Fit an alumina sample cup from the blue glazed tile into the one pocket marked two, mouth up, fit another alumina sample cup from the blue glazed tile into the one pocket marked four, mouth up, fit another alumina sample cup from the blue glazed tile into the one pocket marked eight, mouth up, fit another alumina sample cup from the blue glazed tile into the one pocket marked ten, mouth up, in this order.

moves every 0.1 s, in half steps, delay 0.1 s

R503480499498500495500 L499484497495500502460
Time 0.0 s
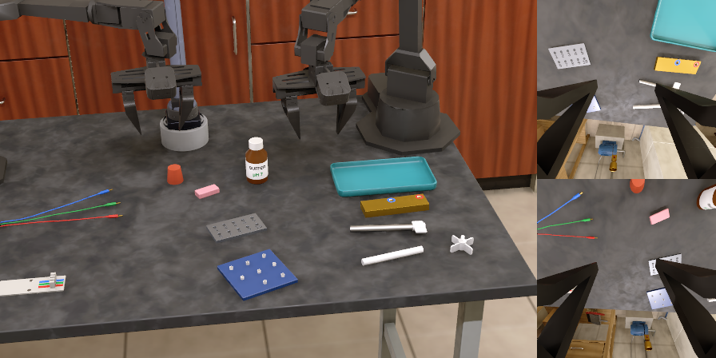C531 R447677599498600501599502517066 L516677591501600502599499516066

R496478499 L493488491494506504500
R487476499 L481494482490516505500
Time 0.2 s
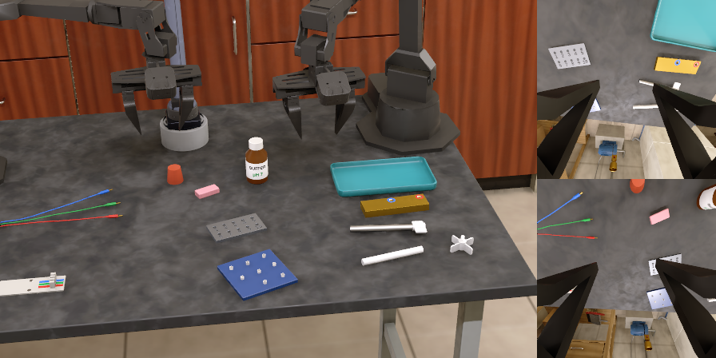C531 R447677599498600501599502517066 L516677591501600502599499516056

R472474500 L469504469485528505500
R452464501 L460516455483536506500
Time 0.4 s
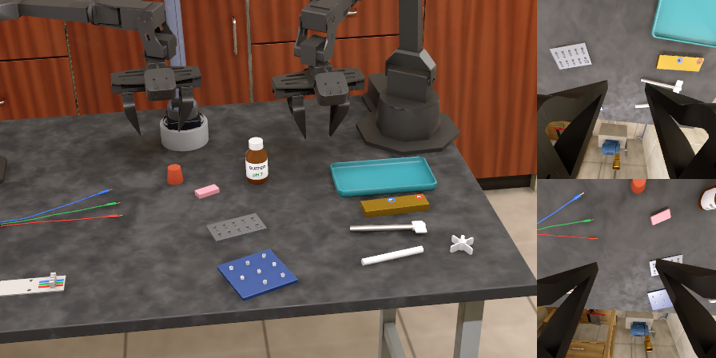C531 R446678600497600501599503517066 L515677590500600500599500511038

R439456498 L453526444481540505500
R430456497 L450536436481542505500
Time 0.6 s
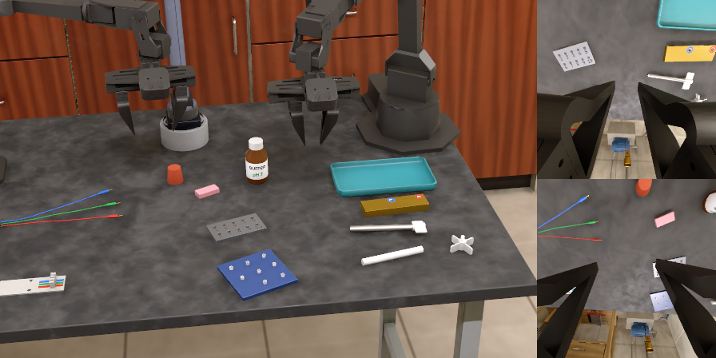C531 R441677600497600501598503517066 L512681586499600496600501498026

R438458495 L448542433481542505500
R448464495 L447546432479542505500
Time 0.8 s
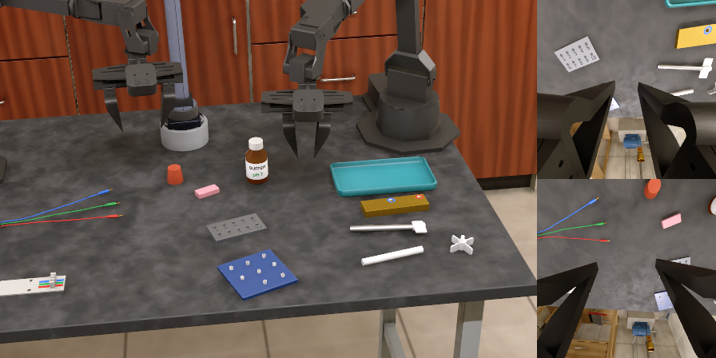C531 R437675600497600501598502517066 L509684582498600493599501490026

R465468497 L446550434478542507500
R478474496 L446552434478542507500
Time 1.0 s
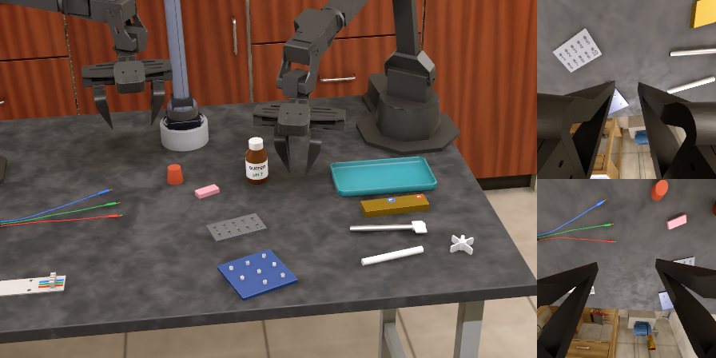C531 R433674600498600501599502517066 L505691577496599489597501475026

L446554439480544507500
L446554441480542507500
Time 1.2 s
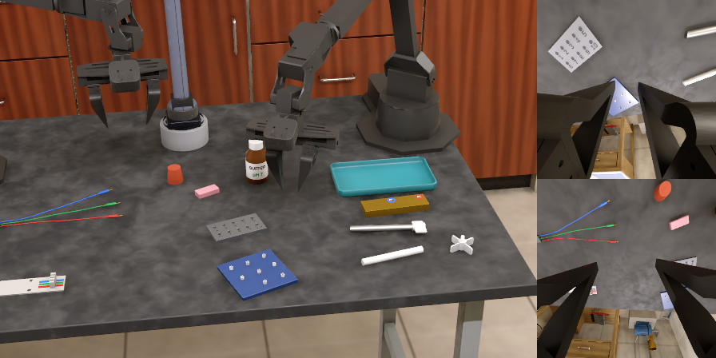C531 R432674601497600501599502517066 L502695573494599486594501467026

L446552445480540507500
L448546450482536508500
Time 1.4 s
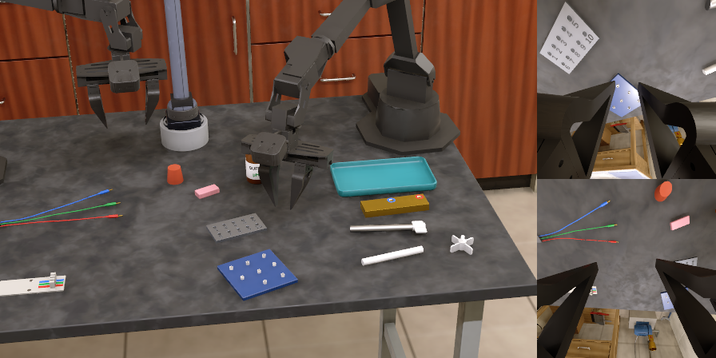C531 R432674601497600501599502517066 L499701569491598483590501456026

L452536458485530507500
L460526465487524506500
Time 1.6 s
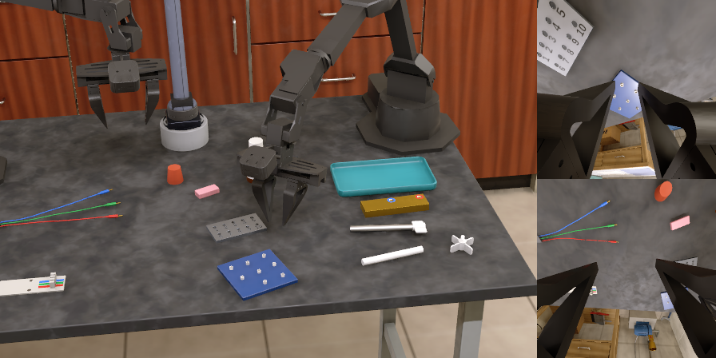C531 R432674601497600501599502517066 L496706566488597481585500447026

L465514474
L471502480
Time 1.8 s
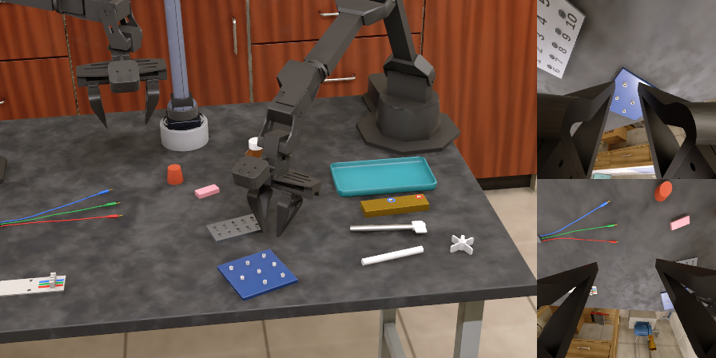C531 R432674601497600501599502517066 L494710564487597480581499442026

L476494484492504503500
L480488486
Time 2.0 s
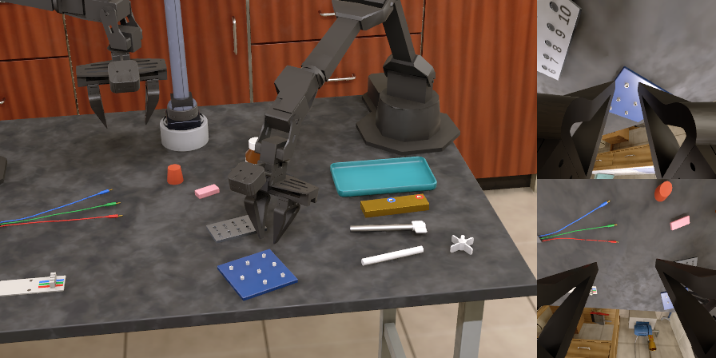C531 R432674601497600501599502517066 L493712563486597479581499441026

hold
hold
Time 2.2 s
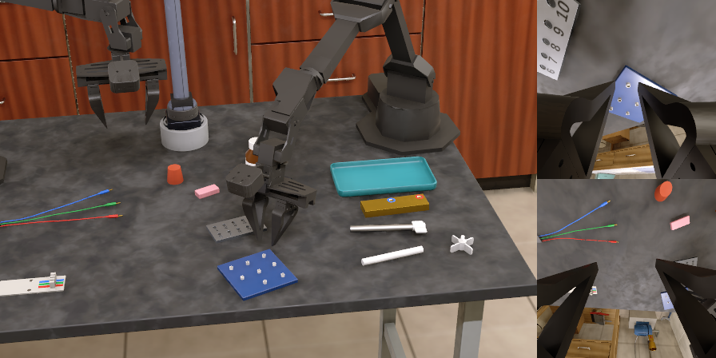C531 R432674601497600501599502517066 L492713563486597479580499441026

hold
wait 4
L491484484494502504493
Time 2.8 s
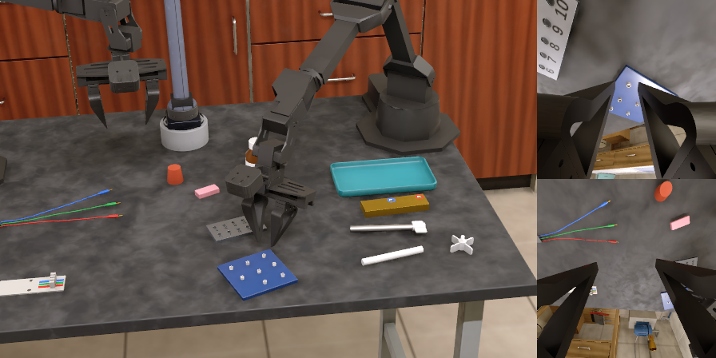C531 R432674601497600501599502517066 L492713563486597479580498440026

L496490477
L495496473494502504494
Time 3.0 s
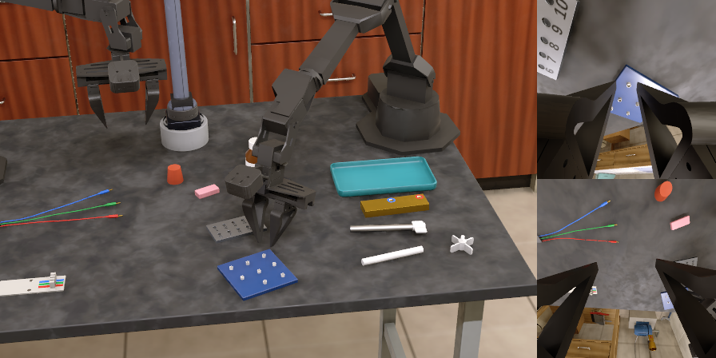C531 R432674601497600501599502517066 L492713563486597479580498440020

L496496471
L495494473
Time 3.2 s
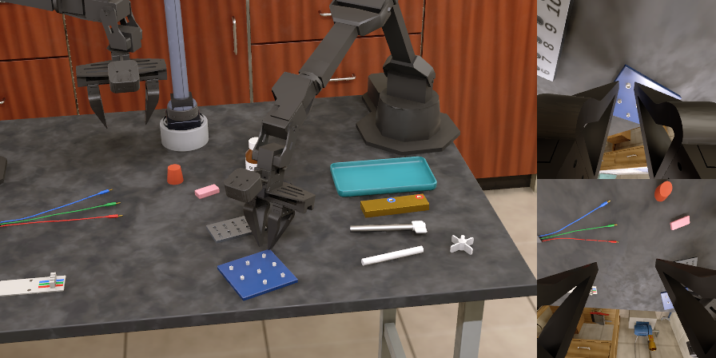C531 R432674601497600501599502517066 L492715562486597479580498439017

L492492476
hold
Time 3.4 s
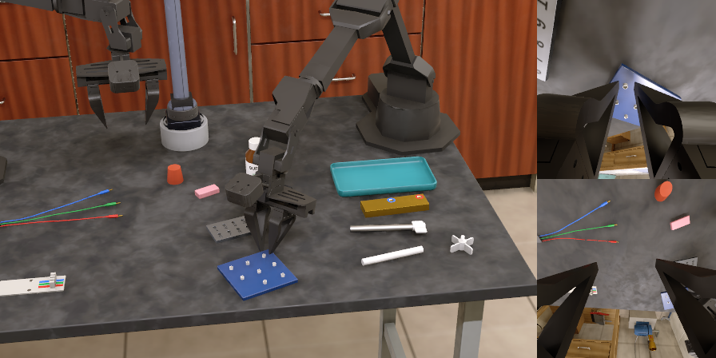C531 R432674601497600501599502517066 L492716561486597479580498440017

L492486482
hold
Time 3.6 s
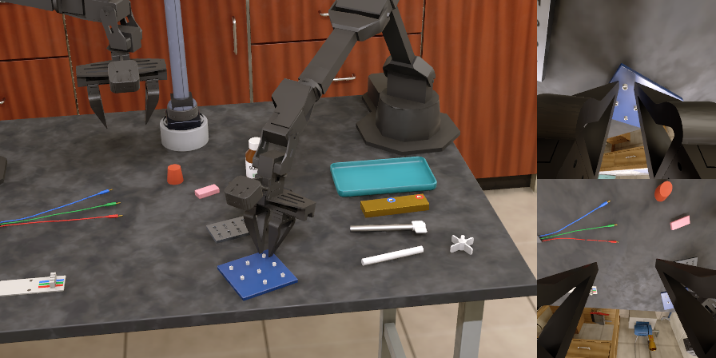C531 R432674601497600501599502517066 L492717560486597479580498440017

hold
hold
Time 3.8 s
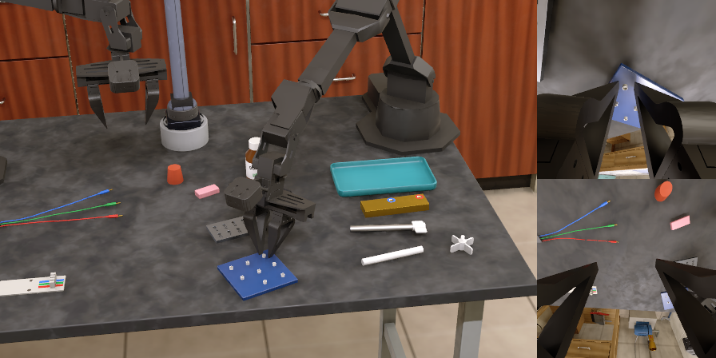C531 R432674601497600501599502517066 L491717560486597479580498440017

L495478485494500504493
hold
hold
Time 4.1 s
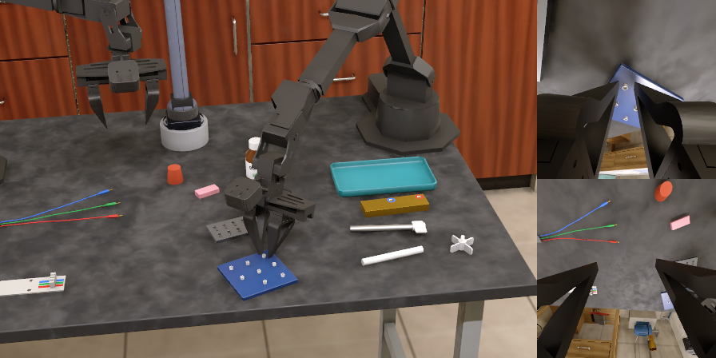C531 R432674601497600501599502517066 L491717560486597479580498440013

L495478485495500502496
hold
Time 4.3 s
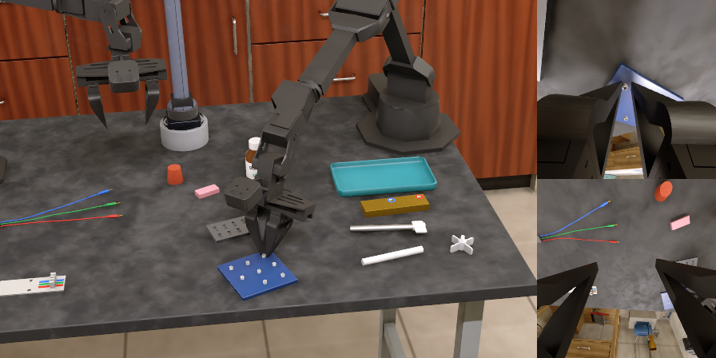C531 R432674601497600501599502517066 L491717560486597478580498440006

L495480485495500502497
L494480487
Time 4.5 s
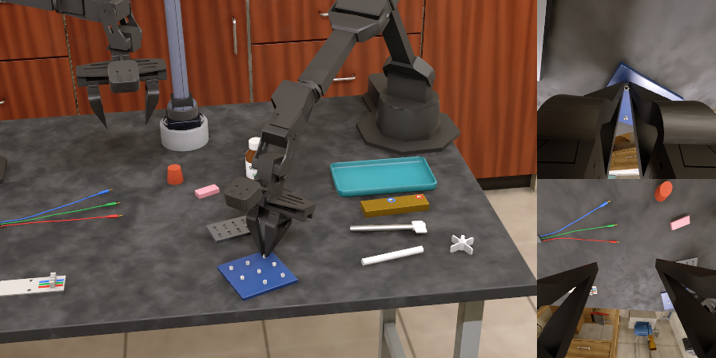C531 R432674601497600501599502517066 L491717560486597479580498440005

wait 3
L488456491493500506500
L482436497492502505500
L474420512494506504500
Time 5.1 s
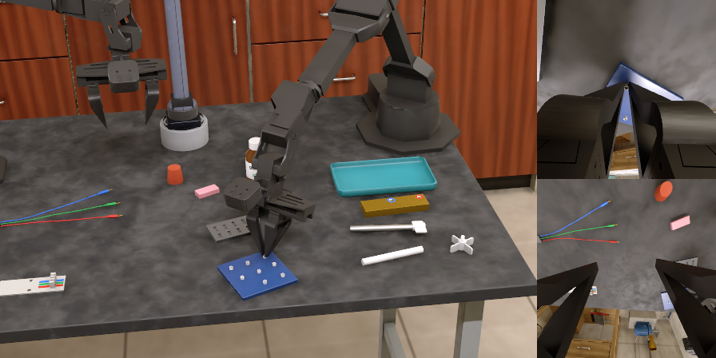C531 R432674601497600501599502517066 L491717560486597479580498440005

L468410528497510501500
L458416553501514498500
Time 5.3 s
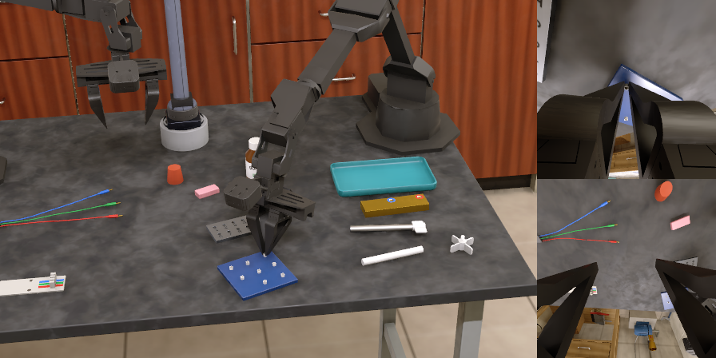C531 R432674601497600501599502517066 L491716561487597480579498439005

L454430575507516494500
L449444588507518492500
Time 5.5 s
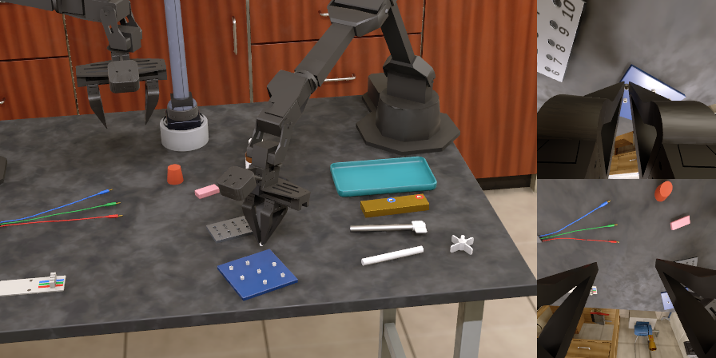C531 R432674601497600501599502517066 L489712565488598482578498437005

L447458593510518491500
L446476586510518491500
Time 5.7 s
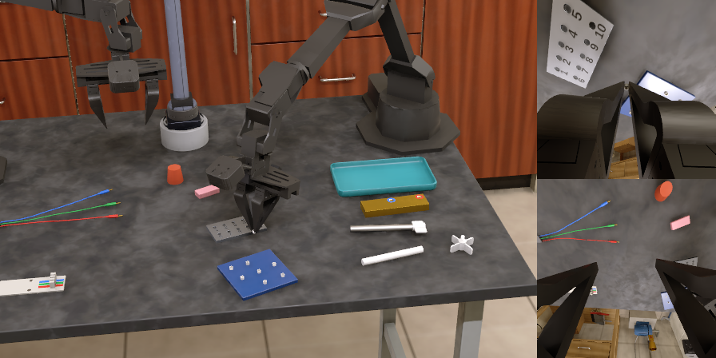C531 R432674601497600501599502517066 L486710571490599487575498433005

L446492574512518490500
L451498554510516491500
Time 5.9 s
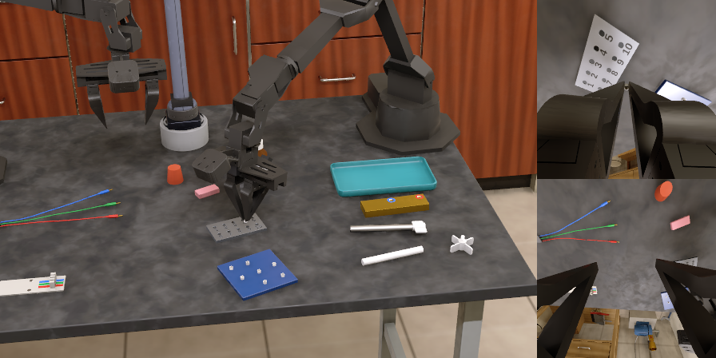C531 R432674601497600501599502517066 L481710581494600492570499428005

L457504535509512493500
L465504519506510496500
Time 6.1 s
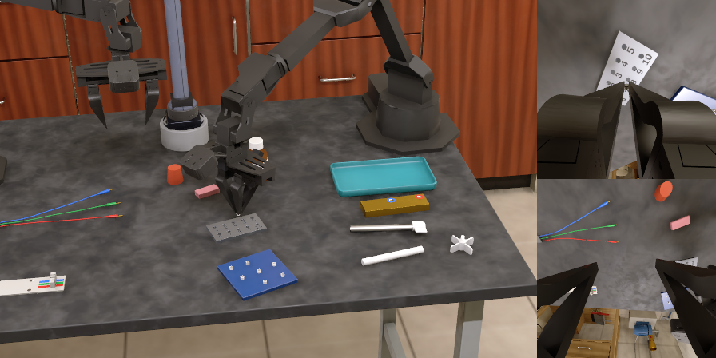C531 R432674601497600501599502517066 L478711586498600497567499425005

L470498506
L477492498
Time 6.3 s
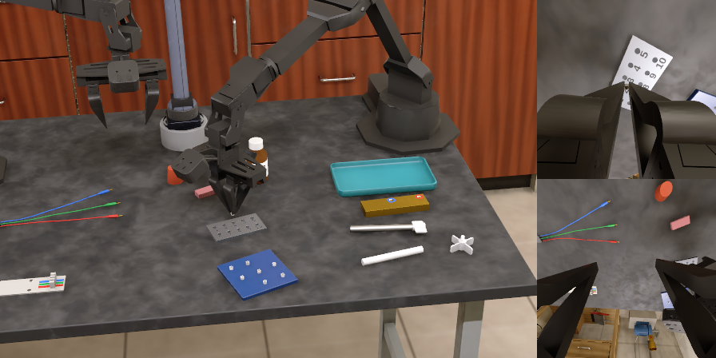C531 R432674601497600501599502517066 L477713587500600499565499424005

L481488495
L483484494
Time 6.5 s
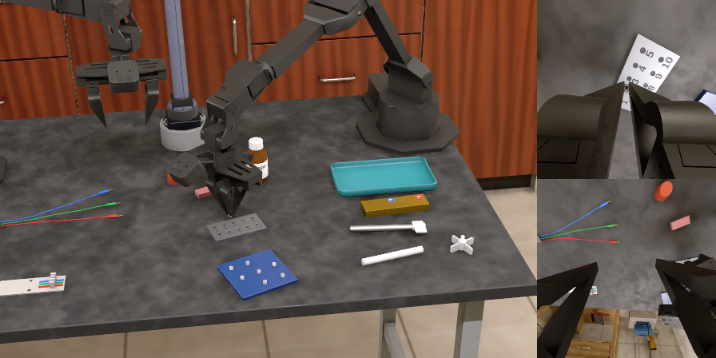C531 R432674601497600501599502517066 L476714588500600500565500424005

L485482494496500505500
hold
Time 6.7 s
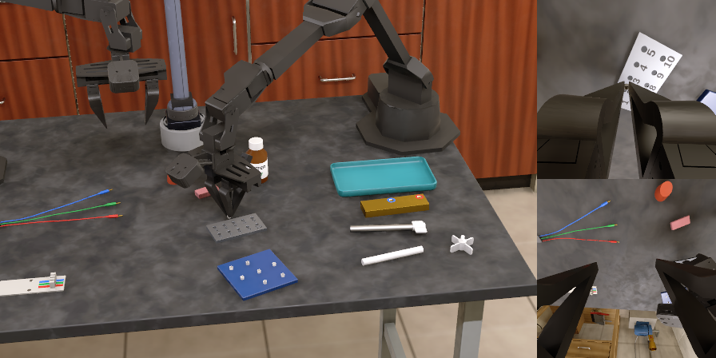C531 R432674601497600501599502517066 L475714588501600500565500424005

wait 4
L483484494
L479488492
L478492491
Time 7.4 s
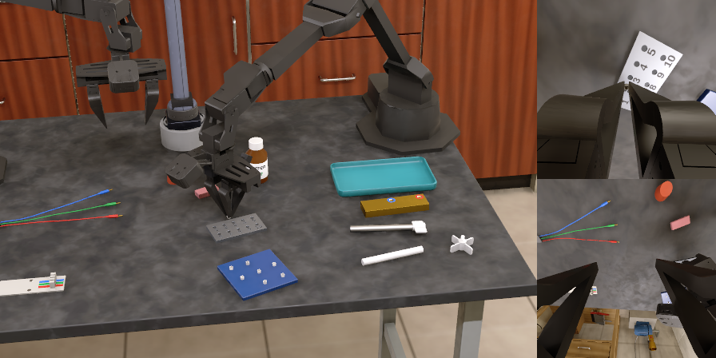C531 R432674600497600501599502517066 L475714587500600500564500424005

L476492491
L478492491
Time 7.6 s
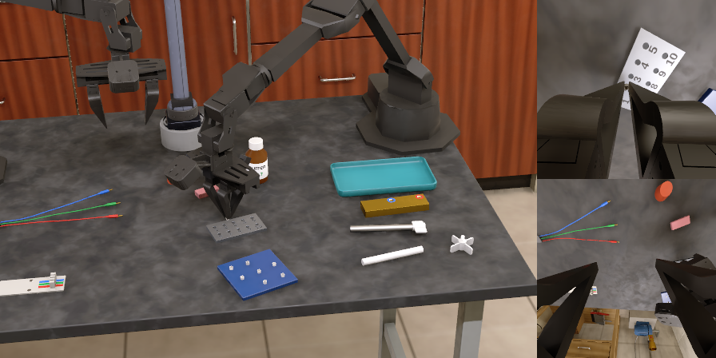C531 R432674600497600501599502517066 L474715587500600500564500424005

L480490490
L482488491
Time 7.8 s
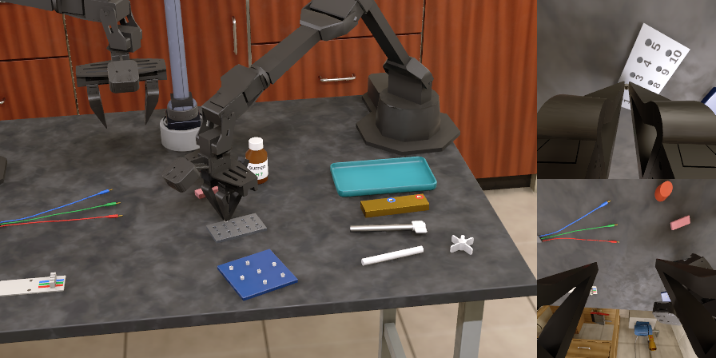C531 R432674600497600501599502517066 L474716587500600500564500424005

L483486489
L482486491
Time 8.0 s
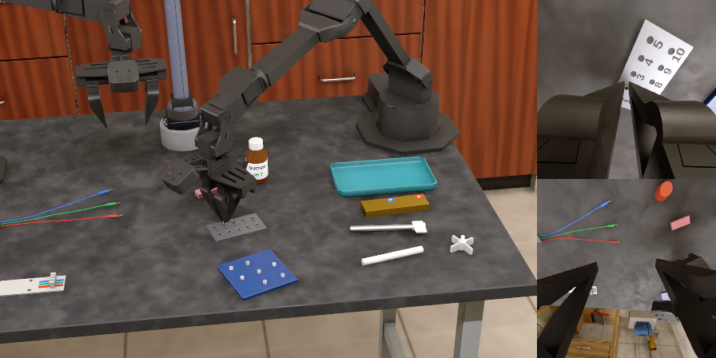C531 R432674600497600501599502517066 L473717587500600500564500423005

L484486492
hold
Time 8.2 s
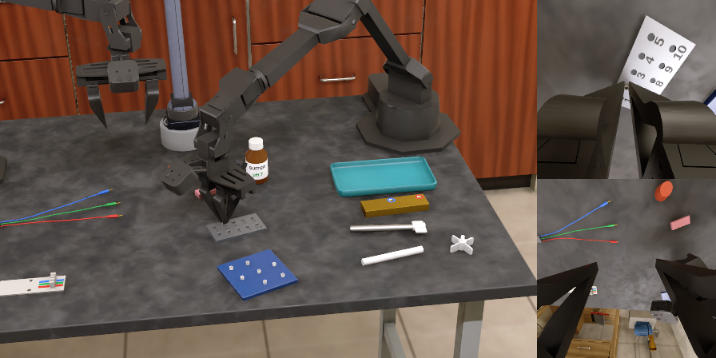C531 R432674600497600501599502517066 L473717586500600500564500423005

hold
hold
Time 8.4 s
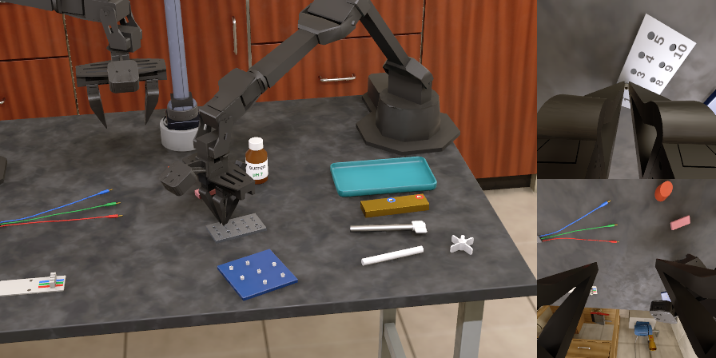C531 R432674600497600501599502517066 L473717586500600500564500423005

hold
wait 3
L488482493496500505512
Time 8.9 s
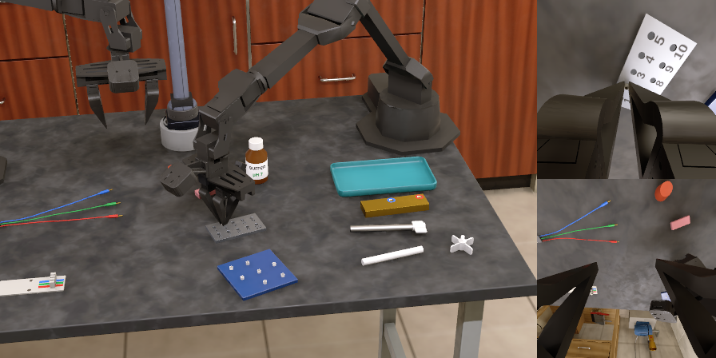C531 R432674600497600501599502517066 L473717586500600500564500423005

hold
hold
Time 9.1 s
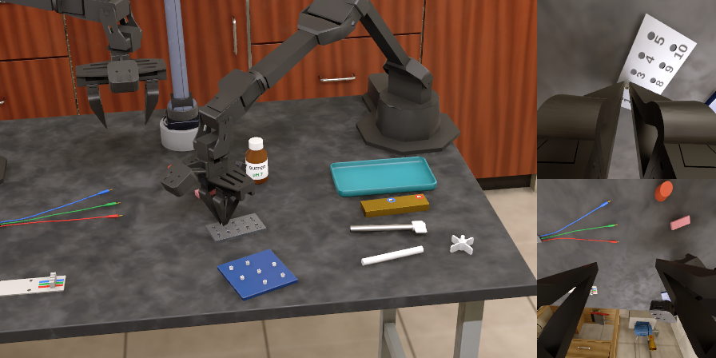C531 R432674600497600501599502517066 L473718586500600500564500423010

hold
hold
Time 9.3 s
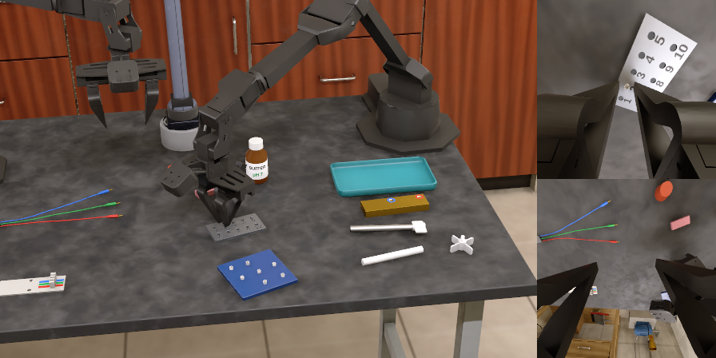C531 R432674600497600501599502517066 L473718586500600500564500423017

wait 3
L490460488495500507500
L495440481493498508500
L503428469489496511500
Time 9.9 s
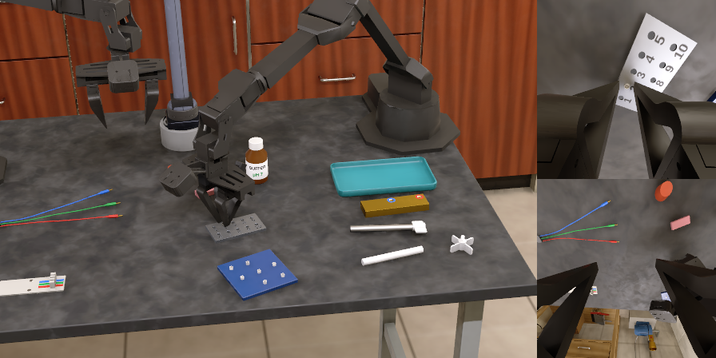C531 R432674600497600501599502517066 L473717586501600500564500424017

L513420454484492513500
L524412426480488518500
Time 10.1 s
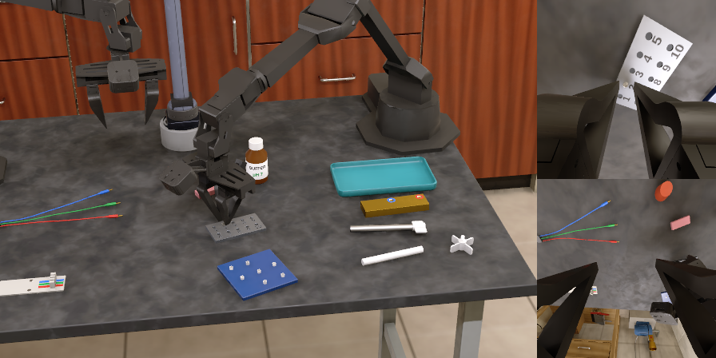C531 R432674600497600501599502517066 L473716585500600500565500424017

L534418406477484521500
L541440394478484519500
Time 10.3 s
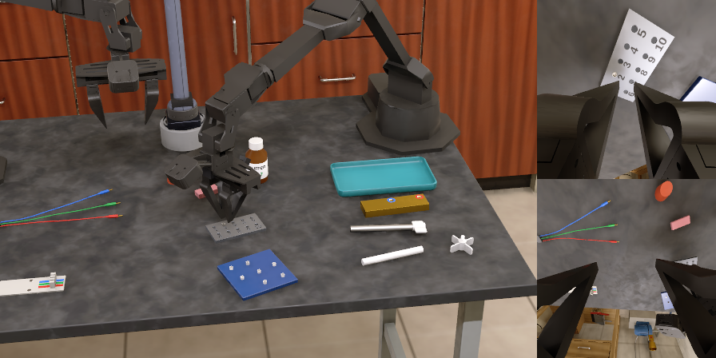C531 R432674600497600501599502517066 L475712581497600496567499426017

L543460388478482519500
L537476397480482518500
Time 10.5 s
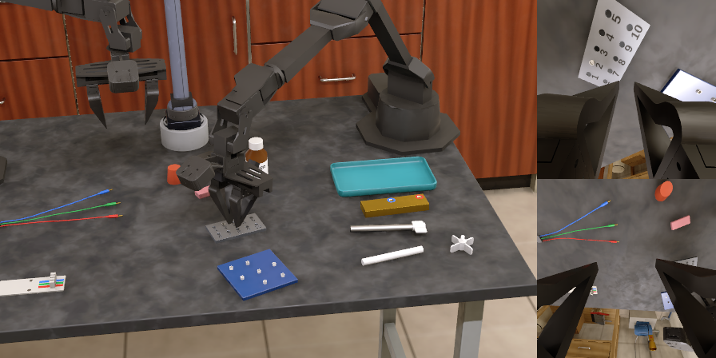C531 R432674600497600501599502517066 L479711573494599492571499429017

L532492410483482517500
L523502428484484515500
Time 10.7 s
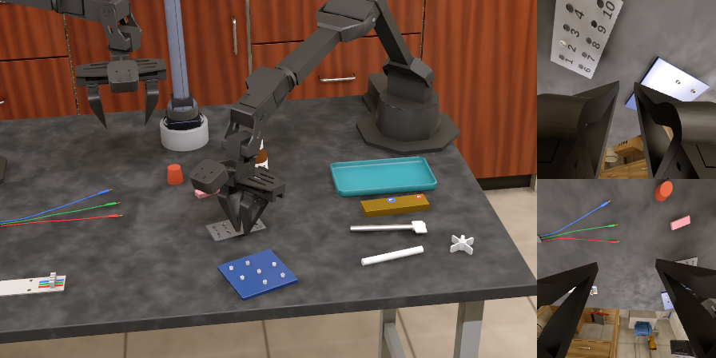C531 R432674600497600501599502517066 L483710566490599487575498433017

L512502440484488513500
L503494454487490512500
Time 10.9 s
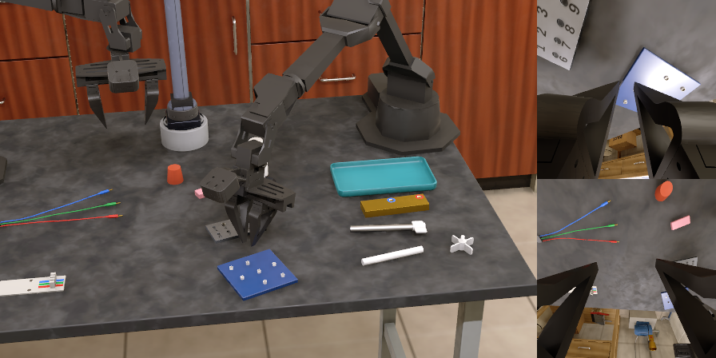C531 R432674600497600501599502517066 L485712560488598483577499436017

L498492467490494509500
L495488474
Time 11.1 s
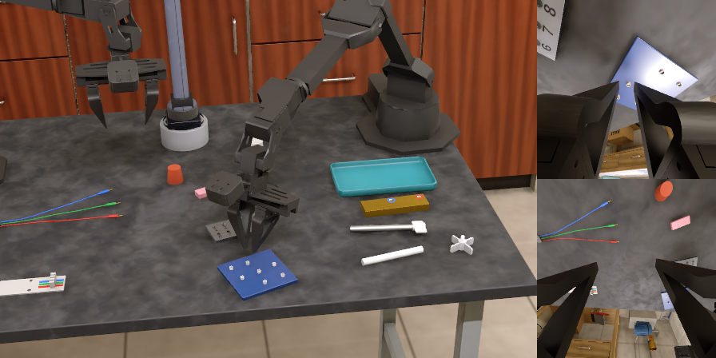C531 R432674600497600501599502517066 L485713557486597480579499438017

L495484481493498506500
L494482483
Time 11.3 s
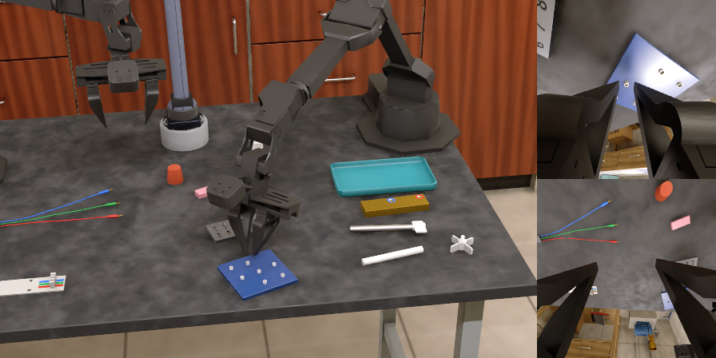C531 R432674600497600501599502517066 L485714557486597480579499438017

hold
hold
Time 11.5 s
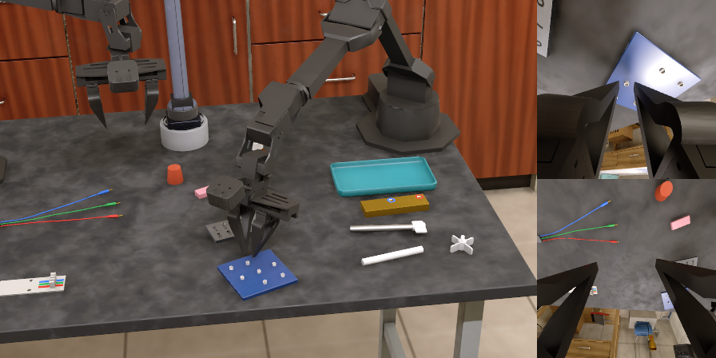C531 R432674600497600501599502517066 L485714556485597479579499438017

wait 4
L492482486
L490486486
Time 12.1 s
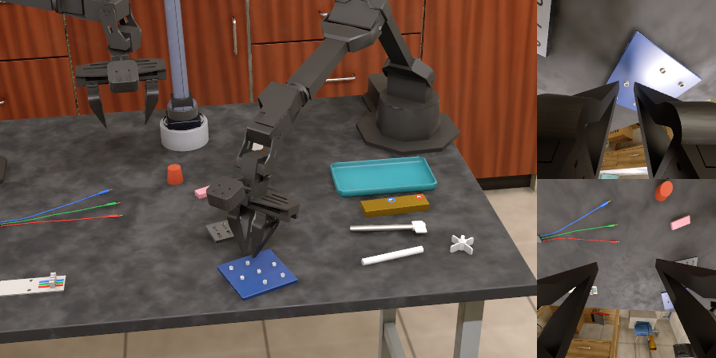C531 R432674600497600501599502517066 L485714556485597479579499439017

L489490483
L487490482
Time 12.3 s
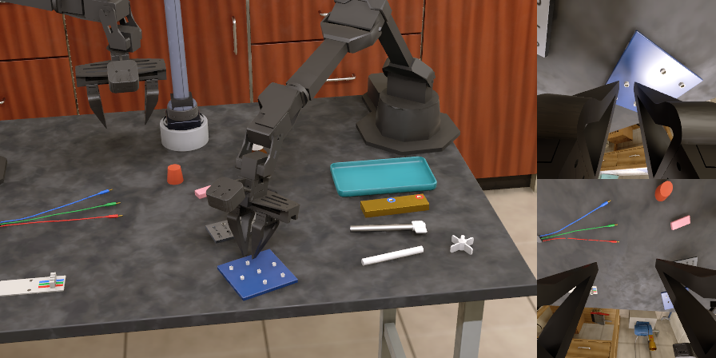C531 R432674600497600501599502517066 L485715556485597480579499439017

L487488482
L489486485
